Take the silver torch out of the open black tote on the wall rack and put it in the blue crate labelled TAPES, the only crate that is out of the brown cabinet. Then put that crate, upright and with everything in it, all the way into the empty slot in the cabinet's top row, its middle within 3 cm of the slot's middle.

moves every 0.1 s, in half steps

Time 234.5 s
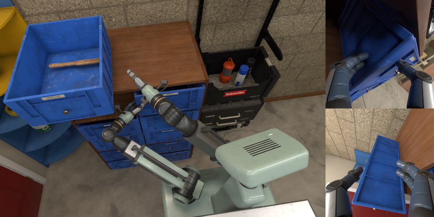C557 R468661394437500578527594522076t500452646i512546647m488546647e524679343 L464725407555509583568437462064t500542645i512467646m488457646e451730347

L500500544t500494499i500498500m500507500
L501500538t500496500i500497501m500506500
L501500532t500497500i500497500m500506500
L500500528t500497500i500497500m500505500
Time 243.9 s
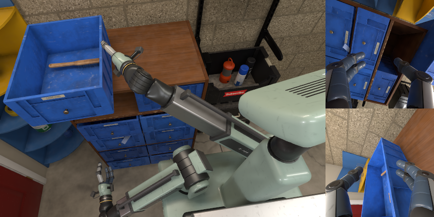C557 R450634401450525583550587504076t500452646i512546647m488546647e501633346 L417764332478504598475403498065t500541645i512459646m488460646e451749281

R458602520488510481500
R465584517491508485500
R475566512493506489500
R485540509495504492500
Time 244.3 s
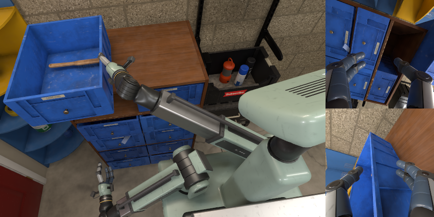C557 R444649404457534584558582497076t500452646i512546647m488546647e492640348 L417764332478504598475403498065t500541645i512459646m488460646e451749281

hold
hold
hold
hold
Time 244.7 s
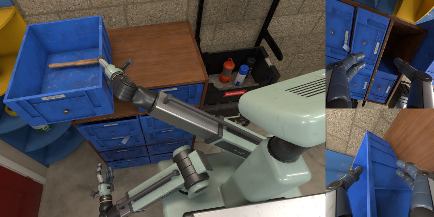C557 R443652404459535584559580495076t500452646i512546647m488546647e490642349 L417764332478504598475403498065t500541645i512459646m488460646e451749281

R493502511
R483504517
R472508526
R465508531
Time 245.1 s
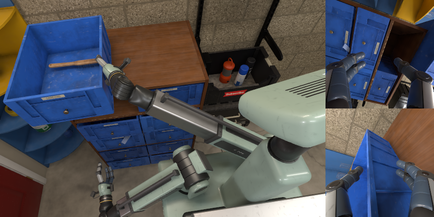C557 R440653407458535584559580495076t500452646i512546647m488546647e488642350 L417764332478504598475403498065t500541645i512459646m488460646e451749281

R463508533
R465506531
R468504527
R476504522
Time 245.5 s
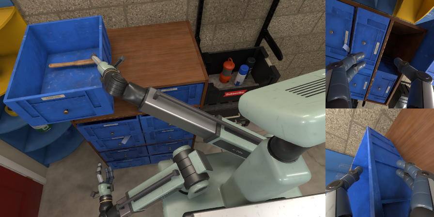C557 R434654411459536584559580495076t500452646i512546647m488546647e482643354 L417764332478504598475403498065t500541645i512459646m488460646e451749281

R485502515
hold
hold
Rt500504500i500495500m500495500
hold
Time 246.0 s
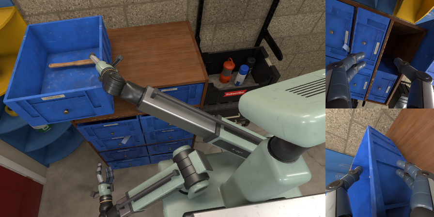C557 R432655412458536584559580495075t500453646i512545647m488545647e480643356 L417764332478504598475403498065t500541645i512459646m488460646e451749281

Ri500495500m500495500
Rt500504500i500495500m500495500
Rt500504500i500495500m500495500
Rt500504500i500495500m500495500
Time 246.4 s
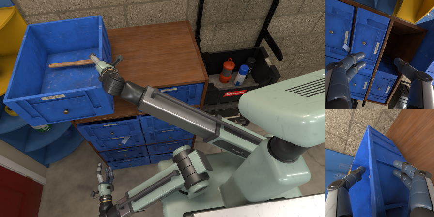C557 R432655412458536584559580495062t500459646i512538647m488538647e480643356 L417764332478504598475403498065t500541645i512459646m488460646e451749281

Rt500505500i500495500m500495500
Rt500505500i500495500m500495500
Rt500505500i500495500m500495500
Rt500505500i500495500m500495500
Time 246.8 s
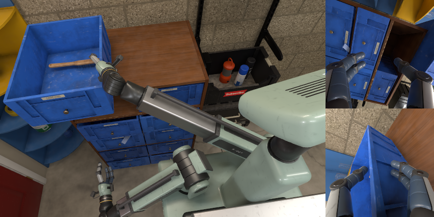C557 R432655412458536584559580495051t500465646i512532647m488533647e480643356 L417764332478504598475403498065t500541645i512459646m488460646e451749281

Rt500505500i500495500m500495500
Rt500506500i500495500m500495500
Rt500506500i500494500m500495500
Rt500506500i500495500m500501500
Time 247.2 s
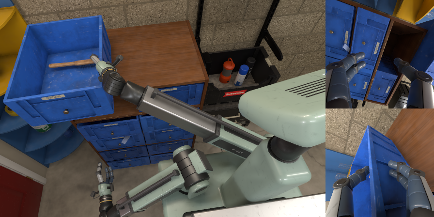C557 R432655412458536584559580495039t500471646i512526647m488529647e480643356 L417764332478504598475403498065t500541645i512459646m488460646e451749281

R500498502t500506500i500495500m500501500
Rt500506500i500494500
Rt500506500i500494500
Rt500506500i500494500
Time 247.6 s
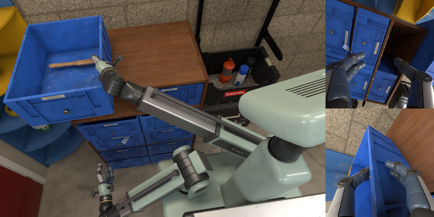C557 R432655412458536584559580495029t500479646i512519647m488530647e480643356 L417764332478504598475403498065t500541645i512459646m488460646e451749281

Rt500506500i500494500
Rt500506500i500494500
Rt500501500i500494500
Ri500494500
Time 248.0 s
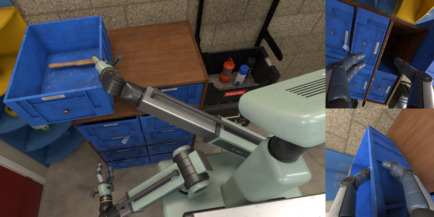C557 R432655412458536584559580495023t500482646i512513647m488531647e480643356 L417764332478504598475403498065t500541645i512459646m488460646e451749281

Ri500494500
Rt500500499i500494499
Ri500494499
Rt500512496i500493497m500491498
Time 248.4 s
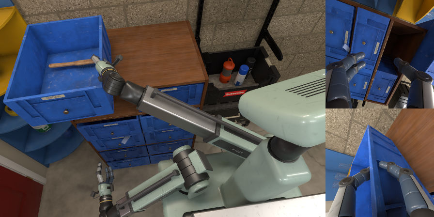C557 R432655412458536584559580495019t500482646i512505646m488530647e480643356 L417764332478504598475403498065t500541645i512459646m488460646e451749281

Rt500522491i500488494m500483496
Rt500528486i500484490m500477493
Ri500487492
Ri500486493m500475493
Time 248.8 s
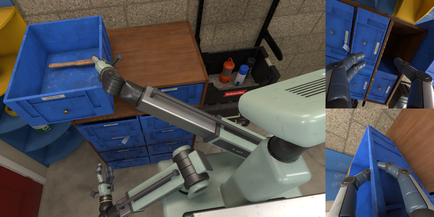C557 R432655412459536584561579495012t500487644i512501644m488530647e479643356 L417764332478504598475403498065t500541645i512459646m488460646e450749281

Ri500487493m500475492
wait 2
R504496502503500506500
R504494502503500510500
R504490500505502514500
R504486500507502515500
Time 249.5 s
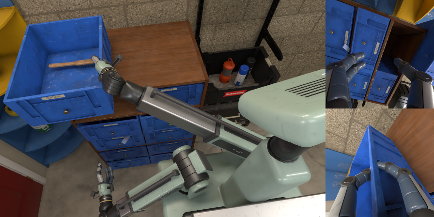C557 R432654412458536584560580496012t500487644i512501644m488530646e480643356 L417764332478504598475403498065t500541645i512459646m488460646e451749281

R506480499510502517500
R506474499512500519500
R514468499512500519500t500522488i500485491m500474493
R522466498512500519500 L504498500
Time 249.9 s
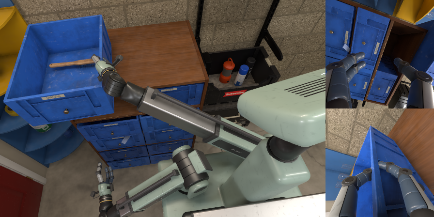C557 R432653412458532585557582498014t500488645i512504645m488534646e481644355 L417764332478504598475403498065t500541645i512459646m488460646e451749281

R536470495510498517500
R548478494508496517500t500521488i500482490m500472494
R561480491506496522500
R569484490506494524500
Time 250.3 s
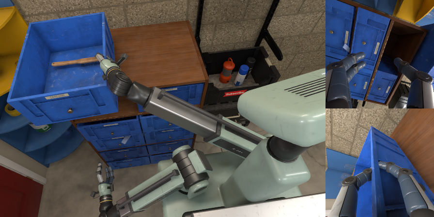C557 R438650411456529585556583501014t500488645i512504645m488534645e487643354 L417764332478504598475403498065t500541645i512459646m488460646e451749281

R579486489506494526500
R585490489506494522500
R585492489506494522500
R579492489506494520500
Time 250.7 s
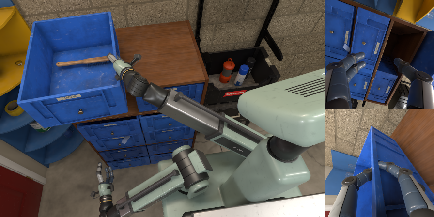C557 R448649410452527583553585503014t500488645i512504645m488534645e501644353 L417764332478504598475403498065t500541645i512459646m488460646e451749281

R572494492506494518500
R562496493
R554496495503496516500
R544494496
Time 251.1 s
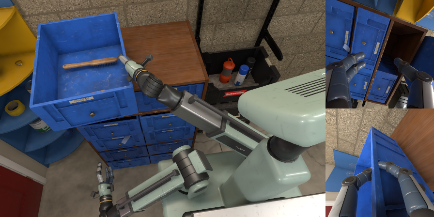C557 R460649408449526582553585506014t500488645i512504645m488535645e512646352 L417764332479504598475403498065t500541645i512459646m488460646e451749281

R530494497504498518500
hold
Rt500521489i500481489
hold
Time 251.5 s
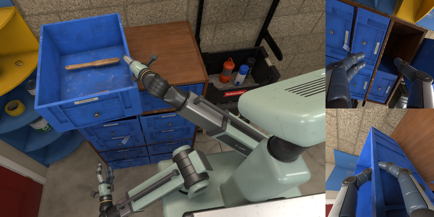C557 R463650408448526581552585506014t500488645i512504645m488535645e516646352 L417764332478504598475403498065t500541645i512459646m488460646e451749281

R506492501504500520500
hold
hold
R504492502504500520500
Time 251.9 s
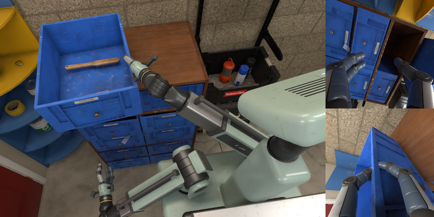C557 R463649408447526581551586507014t500488645i512504645m488535645e516646352 L417764332478504598475403498065t500541645i512459646m488460646e451749281

hold
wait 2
L502498500
L502502500
L502508500
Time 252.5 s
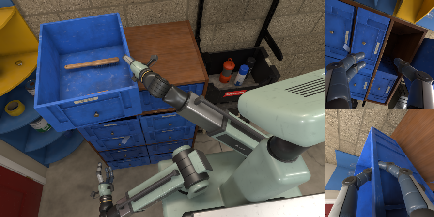C557 R463649408447525581551586507014t500488645i512504645m488535645e516647352 L417764332478504598475403498065t500541645i512459646m488460646e451749281

Rt500521488i500480488 L502516502
L502522502
hold
hold
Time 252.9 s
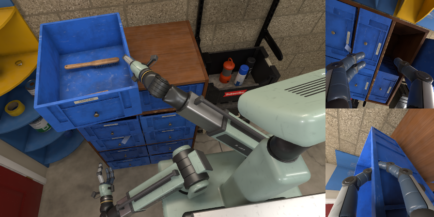C557 R463649408447525581551586507014t500488645i512504645m488535645e516647352 L417767332478504598475403498065t500541645i512459646m488460646e450752281

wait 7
Ri500479487m500472495
hold
hold
hold
hold
R504492500503500514500 L502492500
R502492502501498512500 L502488500
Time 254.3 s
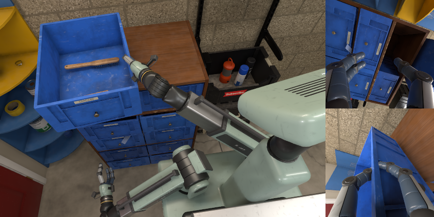C557 R463649408447525581551586507014t500488645i512504645m488535646e516647352 L417767332478504598475403498065t500541645i512459646m488460646e450752281

R502498502501498510500 L502484500
R502504504501498510500 L502482502
R504510504499500510500 L504482502
R504514502499500510500 L504482502
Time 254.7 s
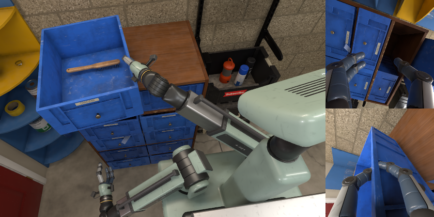C557 R462651408447529580554584506014t500488645i512504645m488535646e516646352 L417765332478504598475403498065t500541645i512459646m488460646e450750281

R504514502497502508500
R504510502497502508500 L502490500
R504508502497502508500i500478486m500473495
R504510504493502491500t500516492i500483490m500480497
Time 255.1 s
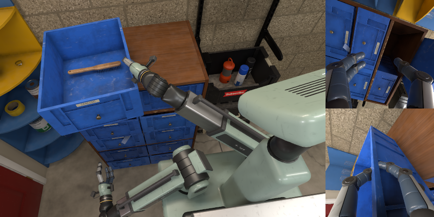C557 R462654408448532580557582504013t500488645i512503645m488534646e515647353 L417764332478504598475403498065t500541645i512459646m488460646e451749281

Rt500505498i500494497m500493499
R504504502t500499500i500501500m500502499
Rt500496500i500504500m500505499
R504504504498500502500t500495500i500505500m500507500
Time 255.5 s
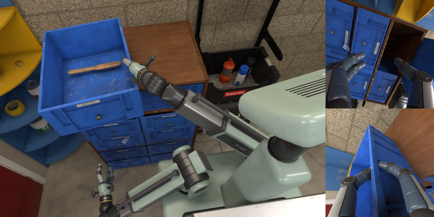C557 R463654408450535579560580502019t500485645i512505645m488535646e514645353 L417764332478504598475403498065t500541645i512459646m488460646e451749281

Rt500478500i500524502m500518501
Rt500465499i500531503m500527501
Rt500470499i500534501m500520500
Rt500486500m500508500
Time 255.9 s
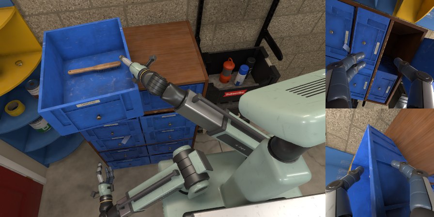C557 R463655408450536579560580502079t500452645i512538647m488559647e514646353 L417764332478504598475403498065t500541645i512459646m488460646e451749281

Rt500498500m500497499
Rm500493500
Rt500501500m500491500
Rm500491500
